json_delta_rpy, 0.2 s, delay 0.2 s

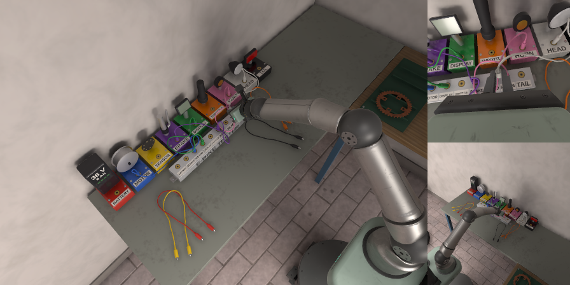R 788 -56 107, 69 -5 -72, -8 -100 0, 13. Camera 277 479 1117, 39 -32 -86, -72 -69 -7

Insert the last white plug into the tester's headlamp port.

{"arm": {"position": {"x": 0.1, "y": 3.0, "z": -4.8}, "rotation": {"roll": 0.1, "pitch": -0.5, "yaw": 0.3}, "grip": 0.00}}
